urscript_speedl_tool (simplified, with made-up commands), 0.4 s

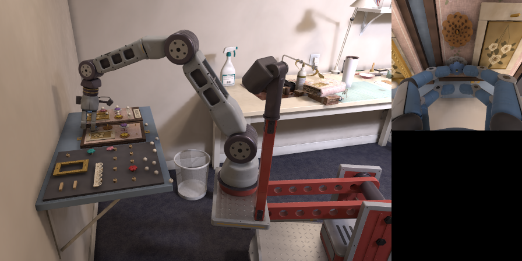R -452 538 1114, -19 98 -6, 27 -1 -96, 21, tips 18 -18 131, 18 19 131, -18 12 128, -18 -12 129. Base. Camera 1382, 0 44 90, 100 0 0

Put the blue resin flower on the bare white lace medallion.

speedl(in_tool([0.003, 0.000, 0.013, 0.00, 0.00, 0.00]), a=5)
rq_move(243)
set_thumb([0.000, 0.000, 0.000])
set_index([0.000, -0.003, -0.001])
set_middle([0.000, -0.003, 0.000])
set_ring([0.000, 0.003, 0.000])
set_base([0.000, 0.000, 0.000])
